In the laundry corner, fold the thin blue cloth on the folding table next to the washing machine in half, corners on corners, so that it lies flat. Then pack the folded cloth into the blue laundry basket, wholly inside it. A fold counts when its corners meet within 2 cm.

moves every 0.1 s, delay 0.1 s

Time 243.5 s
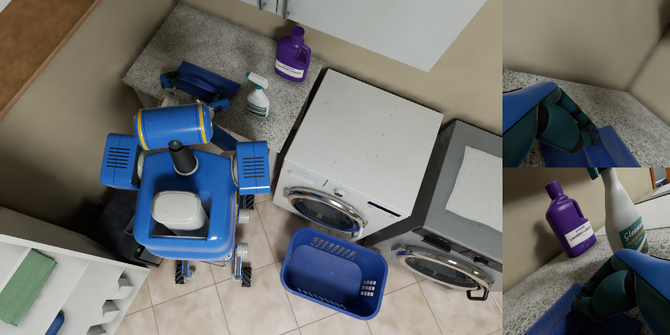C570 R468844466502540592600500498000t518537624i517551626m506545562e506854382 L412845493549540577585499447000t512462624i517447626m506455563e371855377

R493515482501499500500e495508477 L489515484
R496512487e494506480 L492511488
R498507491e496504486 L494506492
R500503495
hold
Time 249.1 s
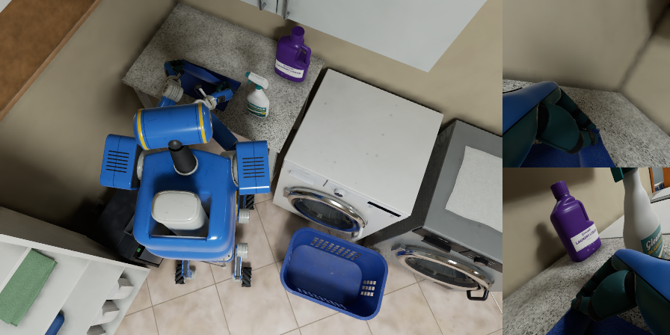C570 R472839475504543590600500495000t518537624i517551626m506545562e498853383 L418839505549543576584500446000t512462624i517447626m506455563e376851391

R487521468502498500500e505509475 L483521471
R489520473501499500500e503507479 L486520475501499499500
R492517479 L489516481
R495513485 L492512487
R497510489500500500500 L493510491
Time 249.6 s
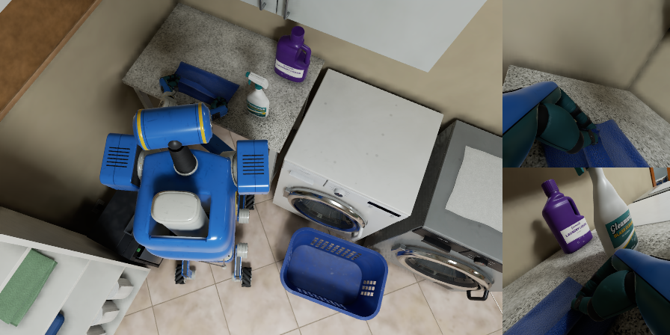C570 R465848461501540592600500499000t518537624i517551626m506545562e501858372 L411848492549540578585499447000t512462624i517447626m506455563e371856373

R499505494 L495505495
R501502497 L497501498
hold
hold
hold
R501499499500500500500 L501498499500500500500
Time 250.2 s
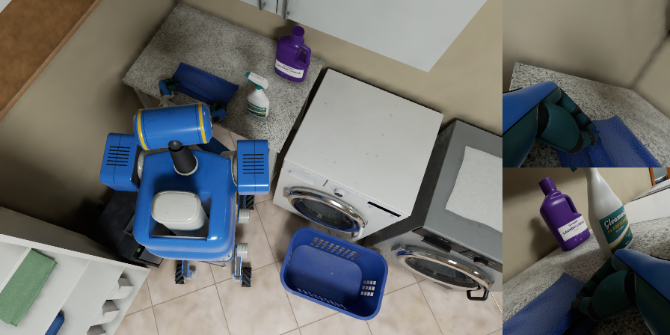C570 R464851459501539592600501499000t518537624i517551626m506545562e501858369 L410851490549540578585499447000t512462624i517447626m506455563e370856370

hold
R501499499
L499499500
R501499499500500500500 L501498499500500500500
hold
R501499499
hold
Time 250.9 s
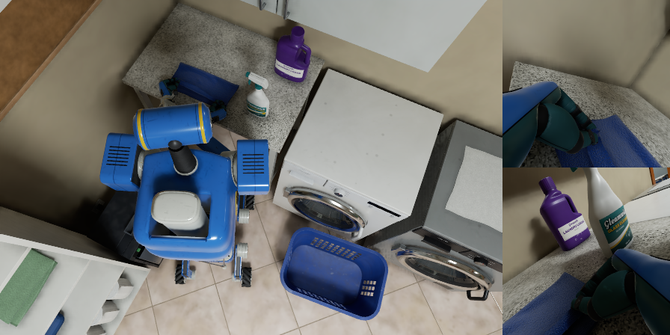C570 R464850459500539592600501499000t518537624i517551626m506545562e501858369 L411850490550540577584498446000t512462624i517447626m506455563e370856369

hold
Rt502535482i508464478m500500501 Lt508464481i508537477m500500501
Rt500516493i503485492m500499505 Lt505484493i503516492m500501505
Rt498492499i500511499m500501507 Lt503508500i499491499m500500506
Rt497484500i498523500m500499509 Lt502517500i497480499m500502508
Rt497482500i498523500m500498505 Lt502519501i496480499m500501507
Rt498488500i498514500m500499504 Li497487499m500501504
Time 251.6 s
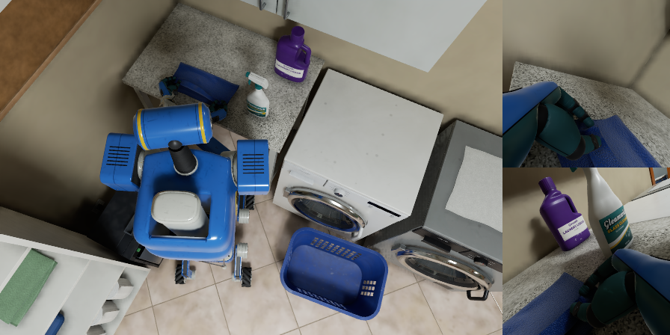C570 R464851459500539592600501499018t515524624i515571625m506544572e501858369 L411850490550540577584499447017t515475624i516430625m506457572e370856369

Rt500497500i500502500 Lt500504500i499497500m500499502
hold
Li500502501
Ri500499500 Lt500499500
Li500501500
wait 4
L501499500501499501500
hold
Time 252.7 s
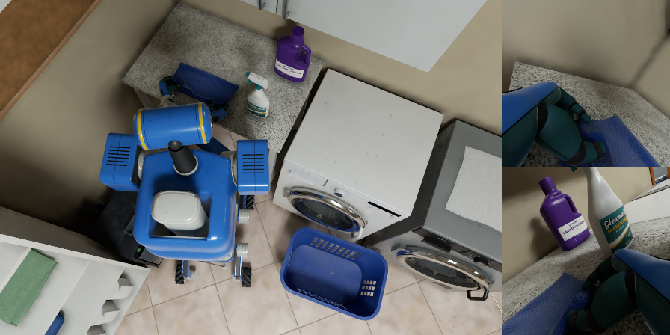C570 R464851459500539592600501499022t515521624i515573625m506544574e501858369 L411850490550540577584499447022t515479624i515427626m506456574e370856370

hold
L501498499
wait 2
R501496489t500495500i500505500 L490496493t500505500i500495500
R503494477499500499500 L479494486
R510492465497497499500 L468492477497500502500e470493481
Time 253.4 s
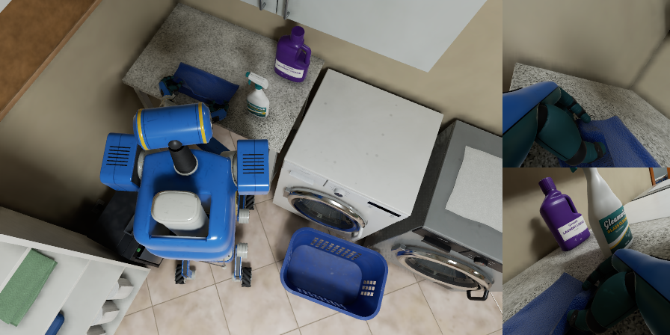C570 R464850458500539592600501499024t515520624i515574625m506544574e501858368 L410850490548539578585500447023t515480624i515426626m506456574e370857369

R517492460494494499500 L463491472495500504500e463489480
R520493460492492499500 L464492471493500505500
R520494465491492499500 L468494474493500505500
R518495473492493499500e519500474 L474495479493500504500
R514497480494495499500e510499473 L481496485495500503500
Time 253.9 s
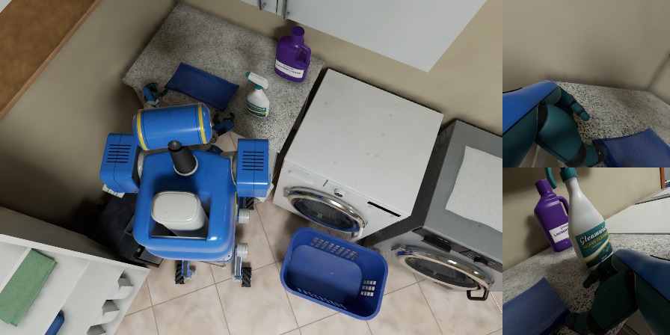C570 R471847439492549587600500510029t515516624i515578625m506544574e512860355 L392847477546549574585500447029t515484624i515422626m506456574e354852358

R508498488e503500481 L490497491497500502500
hold
hold
R500499500500500500500
hold
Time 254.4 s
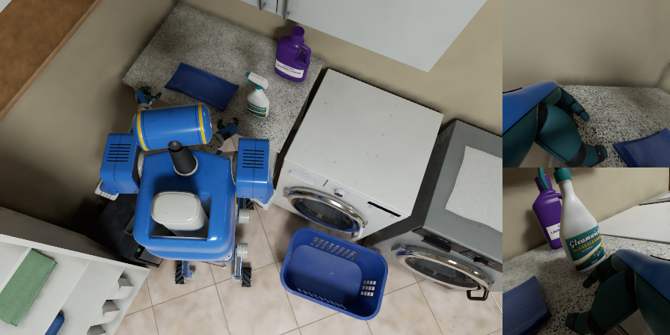C570 R475847434488554583599499514029t515516624i515578625m506544574e515860347 L387847473544554571585500447029t515484624i515422626m506456574e349849355

R501499499 L506497501500501502500
L514496505500503504500
L526494511499505508500
L538492516498507512500e507499539
L540492517497508513500e508498543
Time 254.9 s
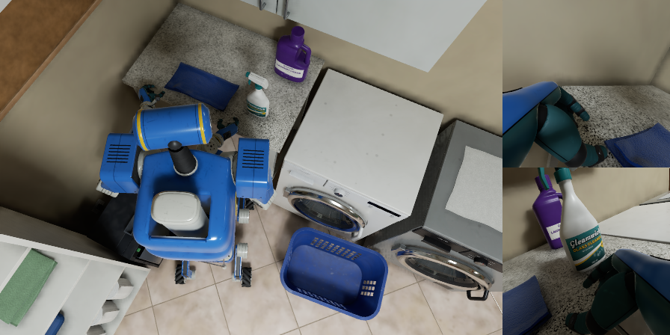C570 R475847434488554583599499515029t515516624i515578625m506544574e515860347 L392846475544557569583505444029t515484624i515422626m506456574e351850361

L534495516498507511500e510498537
L523501514499505507500e509499525
L511506512
L501510509
L496510504
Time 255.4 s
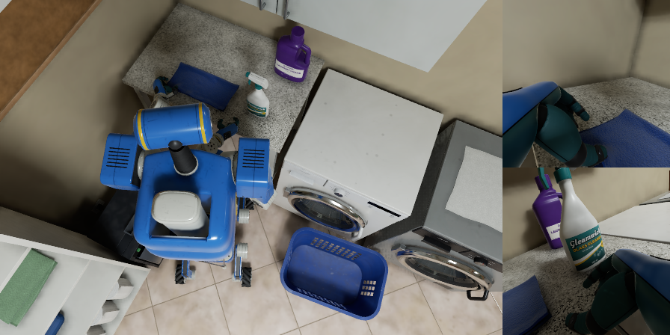C570 R475847434488554583599499515029t515516624i515578625m506544574e515860347 L406846483541566564575515436029t515484624i515422626m506456574e355849376

L495508501
L495506500
L497503500
hold
hold
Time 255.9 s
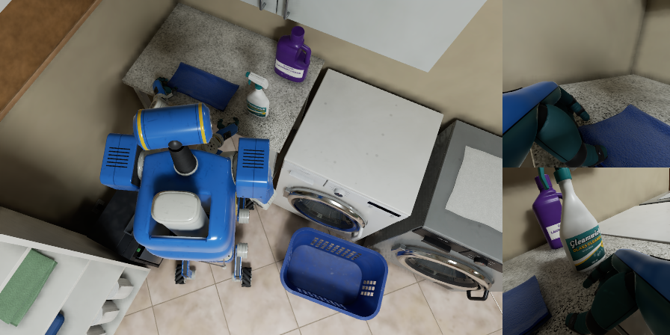C570 R475847434488554583599499515029t515516624i515578625m506544574e515860347 L404851485541565564575515436029t515484624i515422626m506456574e355849375

L497490496499499500500
L493482493
L483484486500496495500e490497488
L474494480502494490500e489500472
L470500477502492489500e490502463
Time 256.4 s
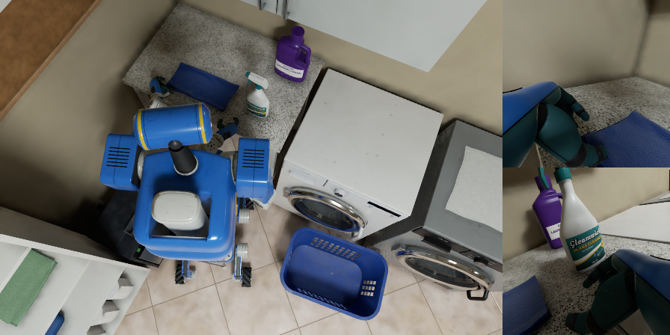C570 R475847434488554583599499515029t515516624i515578625m506544574e515860347 L401847482541565564577513438029t515484624i515422626m506456574e353848373

L472501478502493489500e493501464
L477501482502494491500e495500470
L483501487502496494500
L491500493501498497500
hold
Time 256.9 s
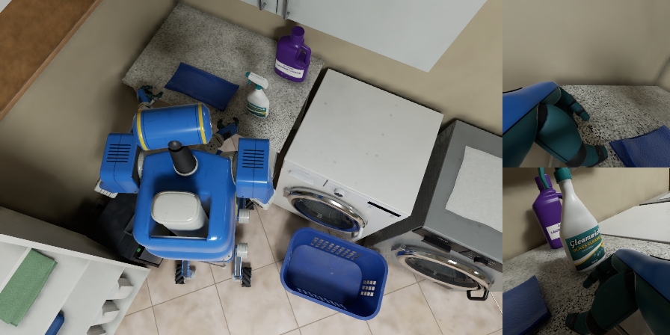C570 R475847434488554583599499515029t515516624i515578625m506544574e515860347 L387847473544555571585501447029t515484624i515422626m506456574e349849357

L500498499
hold
hold
L511498503497499501500t500495500i501504500
L523497508495498503500t501482497i502517497m500500498
L533496512493498505500t500493499i500506499m500500499
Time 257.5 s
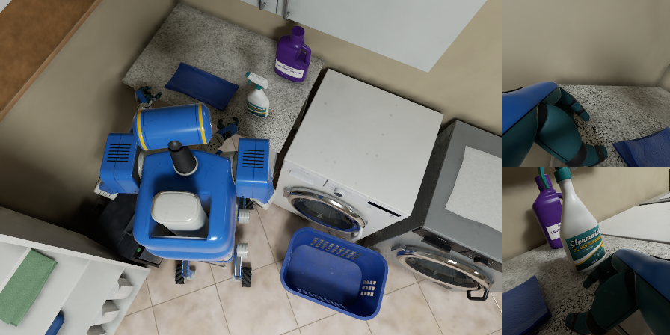C570 R474847434488554583599499515029t515516624i515578625m506544574e515860347 L388847473544556571585499448028t515483624i515423626m506456574e349849357

L536496514491497506500t501481496i502518496m500500498e525505545
L534497513491497506500t499507501i499494501m500500501e525502544
L528500511493498505500t499509502
L519505508
L511508507498500501500
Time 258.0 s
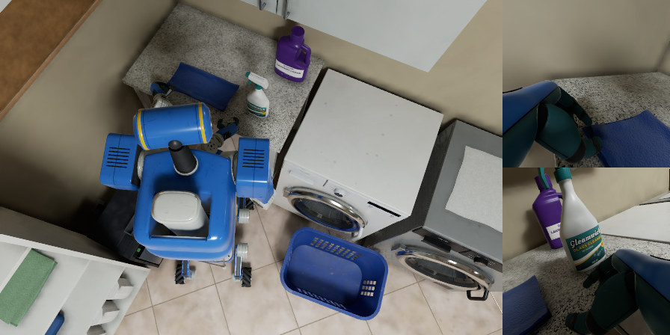C570 R475847434488554583599499515029t515516624i515578625m506544574e515860347 L403847480535568564588500452016t515475624i516431625m506456574e362851377

L505509504t500501500
L503507503
L502503501
L501500500
hold
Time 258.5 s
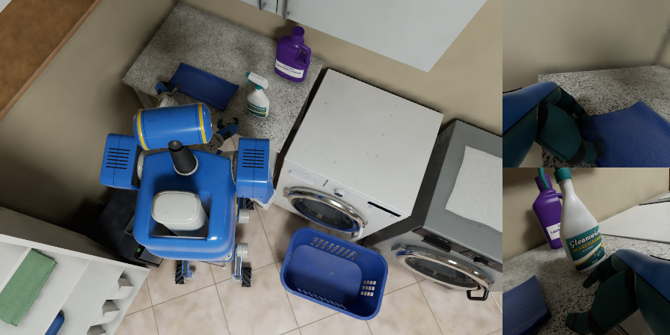C570 R475847434488554583599499515029t515516624i515578625m506544574e515860347 L406851482534570563587500452021t515478624i515428625m506456574e365852379

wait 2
L500499499
L500500499
hold
L500500499
L500500499
L501500499
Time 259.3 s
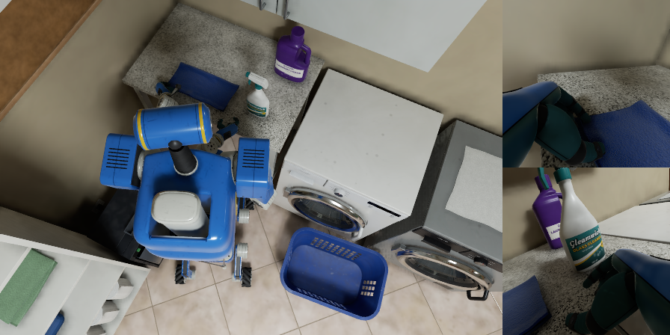C570 R475847434488554583599499515029t515516624i515578625m506544574e515860347 L406852482535570563587500452021t515479624i515428625m506456574e365852379

L501500499
hold
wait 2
Lt500495500i500503500
L501499499
L502499498i500503500
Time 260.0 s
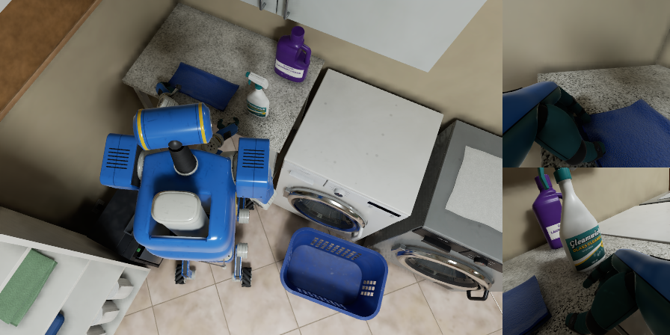C570 R475847434488554583599499515029t515516624i515578625m506544574e515860347 L407852482535570563587500452020t515478624i515428625m506456574e365852379

L503500498t500496500i500503500
L503500498t499496500i499503500
L503500498t499496500i499504500
Lt499496500i500504500
L502500498t499496500i500505500
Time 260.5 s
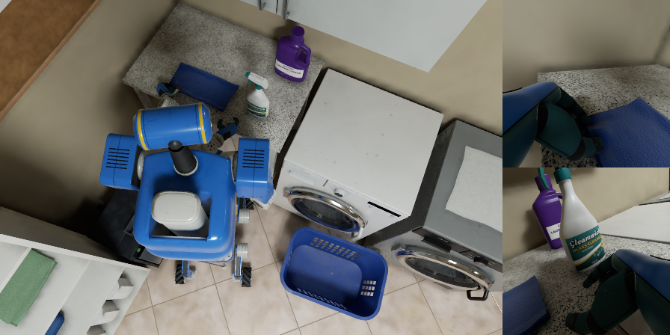C570 R475847434488554583599499515029t515516624i515578625m506544574e515860347 L408853482534570563587500452012t516471624i515432625m506456574e366853379

L503500498t499496500i500505500
Lt499495500i500505500
L503500499t499495500i500505500
L503500498t499495500i500506500
Lt500494500i501506500
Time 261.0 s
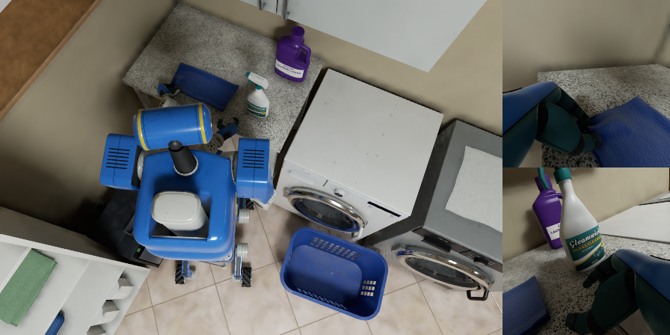C570 R475847434488554583599499515029t515516624i515578625m506544574e515860347 L409853481535570563587500452004t516466625i515438626m506456574e366853378

L501500499t499494500i501507500
Lt499493499i501508499
Lt499491499i500504499
Lt501481493i503520493m500500499
Lt503467485i507534484m500500497
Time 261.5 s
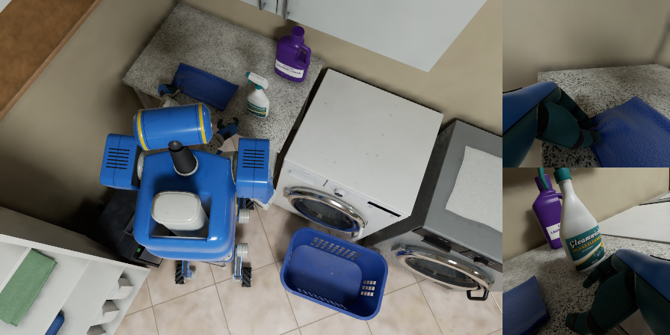C570 R475847434488554583599499515029t515516624i515578625m506544574e515860347 L409853481535570563588500452000t516462626i516441627m506456574e367853378

Lt505458475i510543474
Lm500500497
Li509541474m500500497
L501499499m500500497
L499494499m500500497
L498489498i509542474m500500497
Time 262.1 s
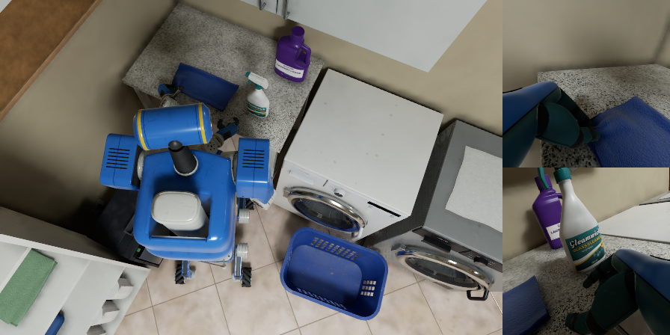C570 R475847434488554583599499515029t515516624i515578625m506544574e515860347 L409853481534570563588500452000t517460625i516443626m506456569e367853378

L496487498m500500497
L496490497m500500497
L496494496m500500497
L497496496m500499498
L498497497
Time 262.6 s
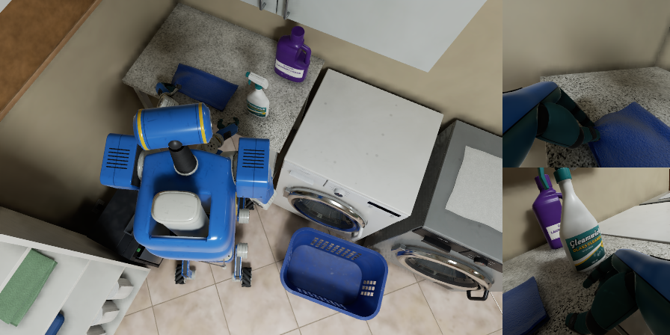C570 R475847434488554583599499515029t515516624i515578625m506544574e515860347 L407849480535570563587500452000t517459625i516443626m507456564e366853379

hold
hold
hold
L500504499
L500509500
L501510500
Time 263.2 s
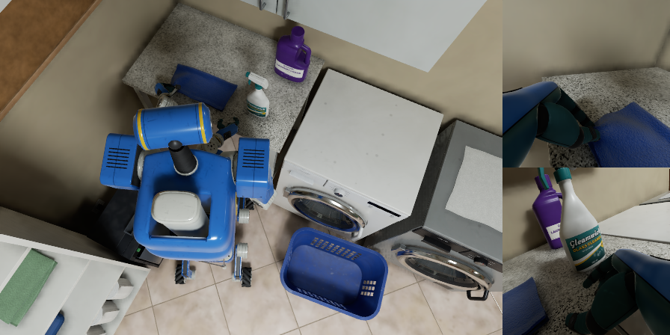C570 R475847434488554583599499515029t515516624i515578625m506544574e515860347 L407849479534570563587500452000t517459625i516443626m507455563e365853378

L501506499
L501503499
hold
hold
hold
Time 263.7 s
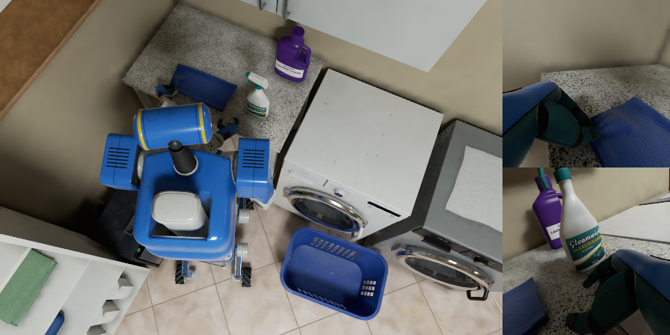C570 R475847434488554583599499515029t515516624i515578625m506544574e515860347 L407852479534570563587500452000t517459625i516443626m507455563e366853376

Lt504463479i508538478
L498499500t501484492i504518491m500501505
L497499501t499510498i500493498m500501509
L497499501t497519499i497484499m500500508
L497499501t496520499i495483499m500500506
L497499501t497517500i496487500
L497499501t498511500i498492500
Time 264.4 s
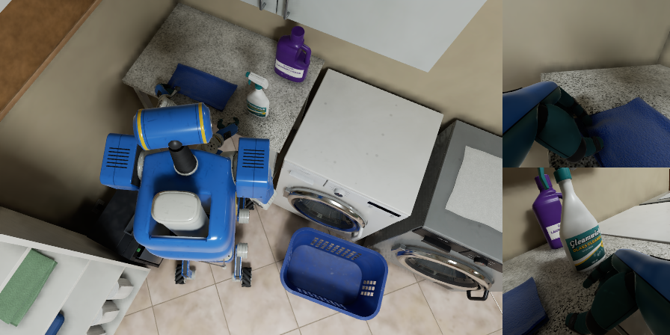C570 R475847434488554583599499515029t515516624i515578625m506544574e515860347 L406852480535570563587500452017t516475624i516430625m507456572e365853376

L497499501
L496499501t499499500i500497500
L497499501t501486499i502509499m500500499
L498499500t502472495i503523495m500500497
L499499500t504462487i505534488
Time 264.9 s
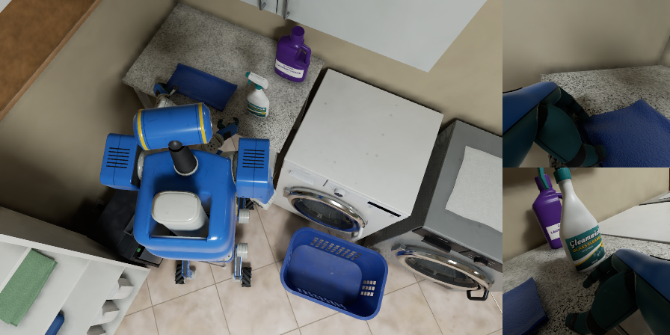C570 R475847434488554583599499515029t515516624i515578625m506544574e515860347 L404853481534570563587500452024t515480624i515426625m507456574e364853376

Lt503471489i504526490m500500497
Lt501484495i502514496m500500497
L501499499t500492498i500507499m500500497
Lt499496500i499503500m500500497
Lt499498500i499502500m500500497
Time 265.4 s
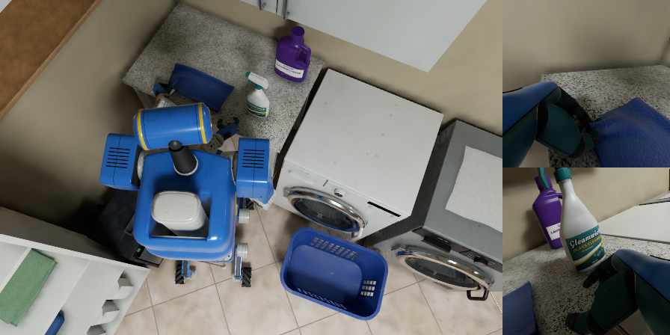C570 R475847434488554583599499515029t515516624i515578625m506544574e515860347 L403853481534570563588500452000t517463622i517442623m507456569e364853376

Lt499499500i499501500m500500497
L500497499t499500500i499500500
L499489497t500504501i500496501m500500501
L496482495501500499500t499513502i499489502m500502504
L483484489505501497500t500518501i500484501m499500507
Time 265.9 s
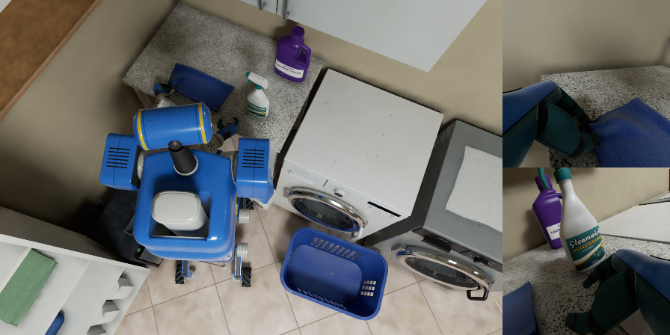C570 R475847434488554583599499515029t515516624i515578625m506544574e515860347 L403851481534570563588500452003t516465623i516439624m507456565e364853377

L470491483508502495500t500515500
L464496480510503495500t500509500i500493500m500499504e468495455
L467498482509503495500m500500503e471492456
L473500485508502496500e479492462
L480500489506502496500
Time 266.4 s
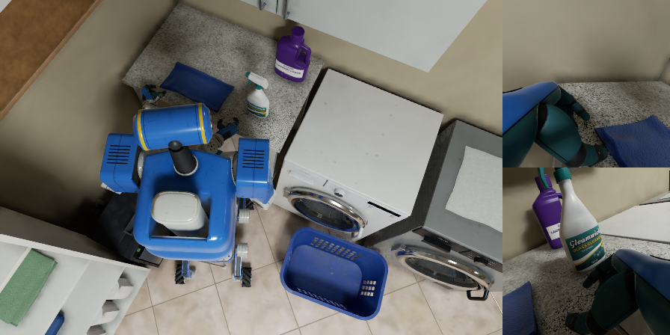C570 R475847434488554583599499515029t515516624i515578625m506544574e515860347 L390847474542559569586500448029t515484624i515423626m506457573e353851361

L490499494
hold
hold
hold
L508497507499499501500
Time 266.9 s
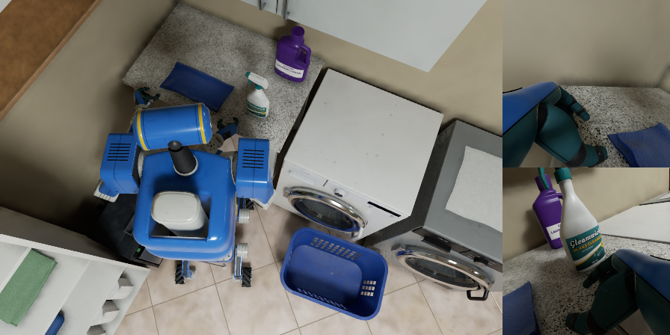C570 R475847434488554583599499515029t515516624i515578625m506544574e515860347 L385847471545554571585500447030t515484624i515422626m506457574e349849353

L516495516498498502500
L525494527496497502500
L531493534495496503500
L535492537495496503500e530501559
L535491537494496504500
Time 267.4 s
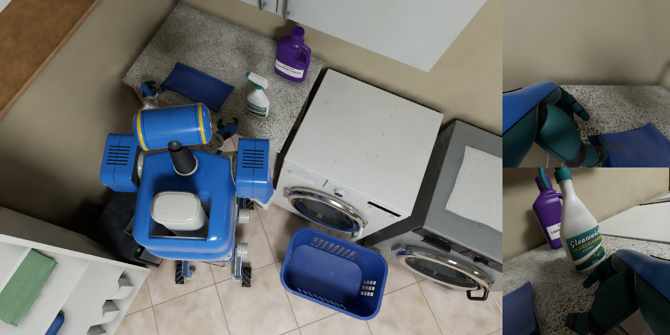C570 R474847434488554583599499515029t515516624i515578625m506544574e515860347 L393846481541559570587500450030t515484624i515422626m506457574e357852369

L534491537494496504500
L534491537495496503500
L534494537495496503500e534485547
L532497537495497503500e531482543
L525506533e525485531
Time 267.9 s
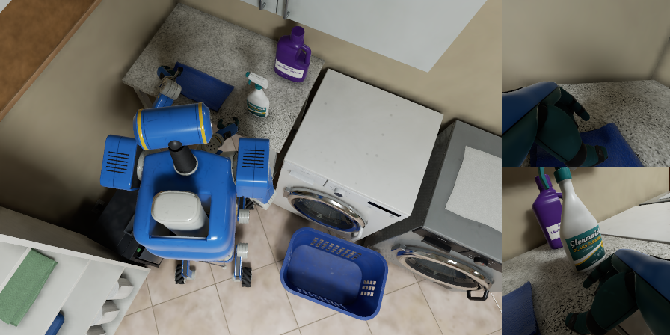C570 R475847434488554583599499514029t515516624i515578625m506544574e515860347 L410843501532567567590500457030t515484624i515422626m506457574e374847396

L518514527e518491518
L508518513e508498505
L501516501
L496511493
L495505490
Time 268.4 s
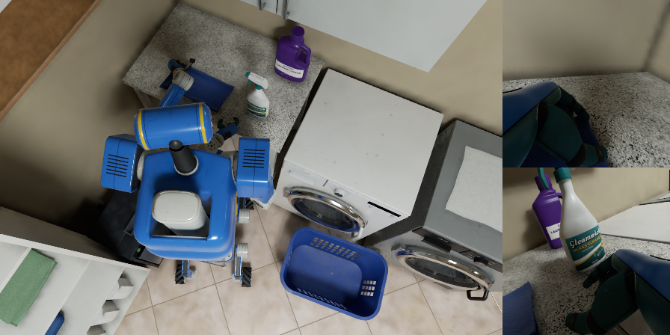C570 R475847434488554583599499515029t515516624i515578625m506544574e515860347 L418850512530570565591501458030t515484624i515422626m506457574e382844404

L495501491
L496500493
L498499496
hold
hold
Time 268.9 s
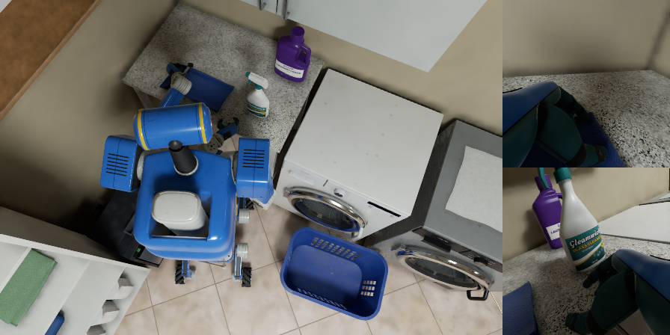C570 R475847434488554583599499515029t515516624i515578625m506544574e515860347 L416852509530570565591500458030t515484624i515422626m506457574e380846401

L497491493
L492484485
L483485472
L475491461500500499500e475510472
L469495457502502498500
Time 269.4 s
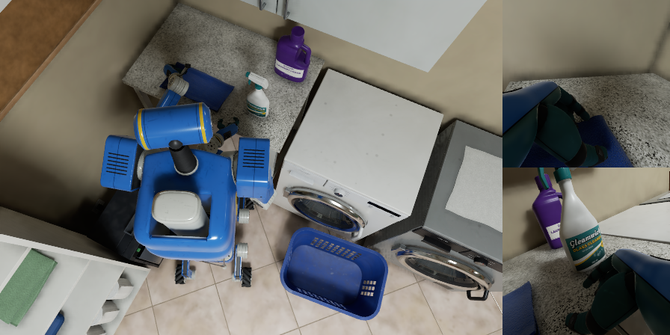C570 R475847434488554583599499515029t515516624i515578625m506544574e515860347 L413847503530570565591500458030t515484624i515422626m506457574e377847398

L466497458504503498500
L464500460506504497500
L464501461508505496500e461502442
L466501465508505496500
L470500469507505496500
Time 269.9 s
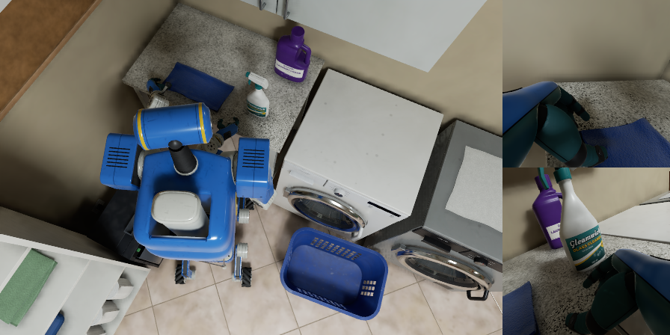C570 R475847434488554583599499515029t515516624i515578625m506544574e515860347 L396847482537563569588500453030t515484624i515422626m506457574e359852373

L477500476505504497500
L484499482504503498500
L492499490
L498499496501500499500
L500499499
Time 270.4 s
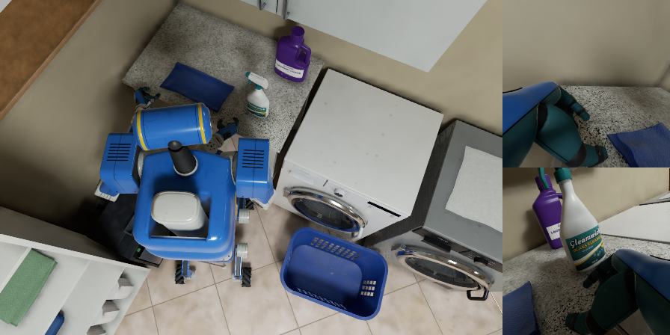C570 R475847434488554583599499515029t515516624i515578625m506544574e515860347 L385847471544555571585500447030t515484624i515422626m506457574e349849353

hold
hold
L510498506497498503500t500495500i500504500
L520497514493496505500t501482497i501517497m500500498e513506537
L528496520490495506500t500493499i500507499m500499500e520506552
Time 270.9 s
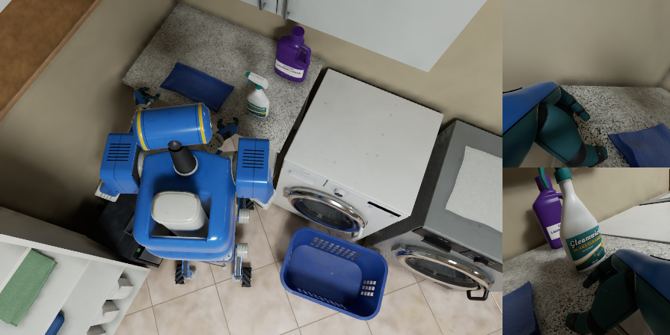C570 R474847434488554583599499515029t515516624i515578625m506544574e515860347 L386847472543556571586500448028t515483624i515423626m506457574e351849355

L530497521489495507500t501481495i502518495m500500498e525504554
L525501517491496506500t499506501i499494501m500500501e523502542
L518504512
R500498498 L510507507498499501500
L505508505
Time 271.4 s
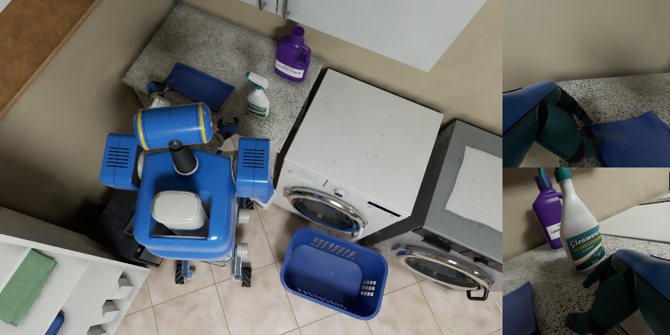C570 R475847434488554583599499515029t515516624i515578625m506544574e515860347 L398849482532569564589501455018t515476624i515429625m506457574e362851377

L502507503
L502505502
hold
L501500500
hold
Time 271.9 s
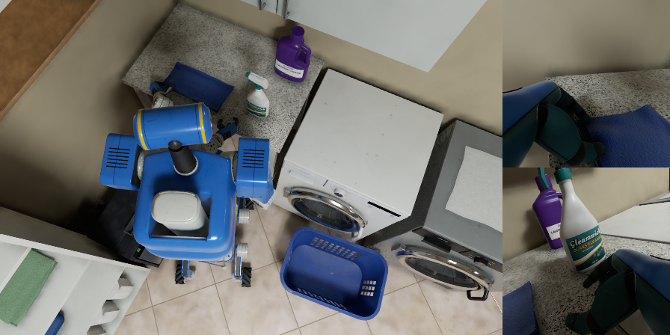C570 R475847434488554583599499515029t515516624i515578625m506544574e515860347 L399852483532570564589500455021t515479624i515428625m506457574e363852377

hold
Lt501500501
Lt501496500i500504500
L502498498
L503498497t500495500i500504500
L503498497i500504500
L503498498t500497500i500504500
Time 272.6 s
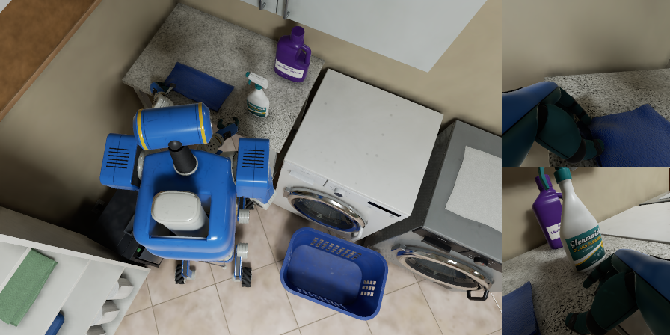C570 R475847434488554583599499515029t515516624i515578625m506544574e515860347 L400852483532570564589500455015t516474624i515431625m506457574e363852377

L503498498t500496500i500504500
L504498498i500505500
L504498498t499496500i500505500
L503498498t499496500i500505500
L503498498i500505500
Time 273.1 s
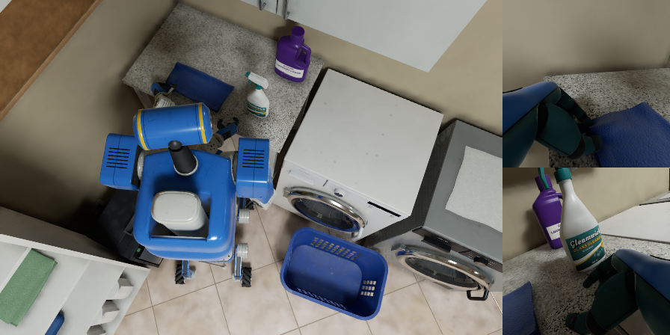C570 R475847434488554583599499515029t515516624i515578625m506544574e515860347 L401852482532570564589500455007t515469624i515438626m506457574e364852377

L503498498t500496500i501505500
L503498498t500496500i501506500
L503498498t500496500i501506500
Lt500495500i501507500
Lt500494500i501508499
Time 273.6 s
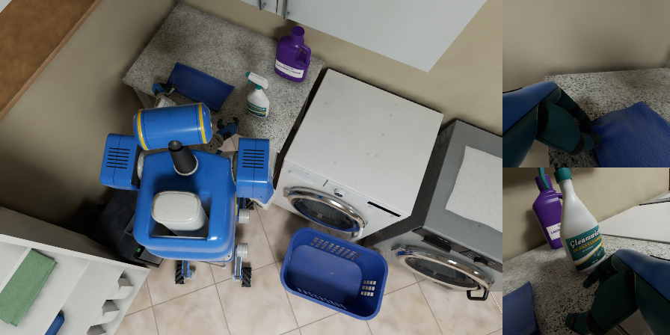C570 R475847434488554583599499515029t515516624i515578625m506544574e515860347 L402852482532570564589500455001t515466625i516443627m506457574e365853377

Lt500492499i501509497
Lt501488496i502513496
Lt503472489i505527488m500500497
Lt505460479i508539477
Lt507456476i509541474m500500497
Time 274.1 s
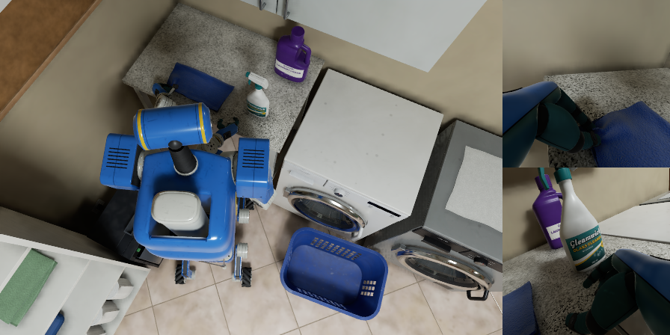C570 R475847434488554583599499515029t515516624i515578625m506544574e515860347 L402852482532570564589500455000t514465625i517449626m506456572e365853377

Lt507457476i509539474m500500497
Lm500500497
Lt507457476i509539474m500500497
L500498499m500500497
L499492498m500500497
L499486497m500500497
L498485496m500500497e495497504
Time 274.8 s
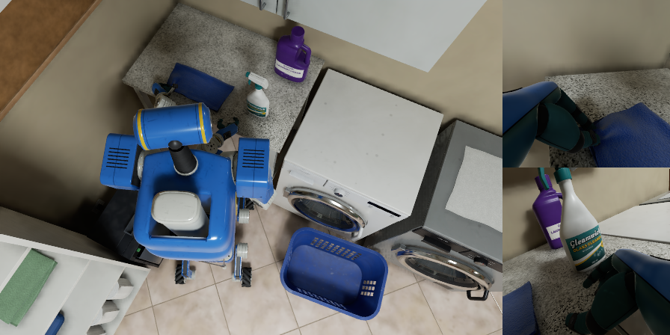C570 R475847434488554583599499515029t515516624i515578625m506544574e515860347 L402850481532570564589500455000t514464625i517449625m506456566e365853378

L497490495m500499498
L497494494
L497497494m500499499
hold
hold
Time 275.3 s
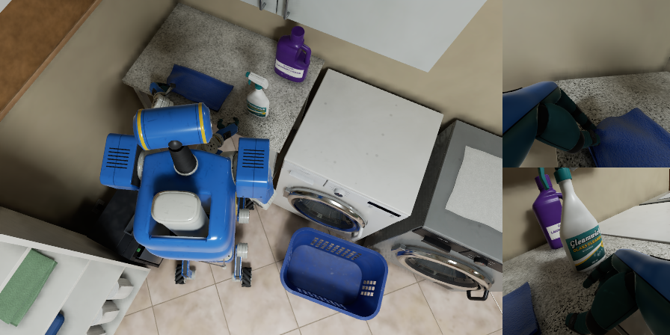C570 R475847434488554583599499515029t515516624i515578625m506544574e515860347 L401847479532570564589500455000t514464625i517449625m506455563e363852378

hold
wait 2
L502503502
L504507505
L504510505
L503510503
